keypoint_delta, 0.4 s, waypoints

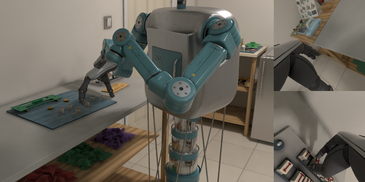R -222 515 1942, 21 97 9, -84 13 53, 6, tips 15 32 124, 16 61 125, 7 45 63. L -139 359 1043, 0 100 0, 84 0 54, 96, tips 15 12 123, 21 -106 124, 4 -106 125. Base. Camera 1406, 0 31 95, 100 0 0

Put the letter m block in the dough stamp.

R524501512455509484464503478t501512496i502487496m500500500 L500501500 B500499500
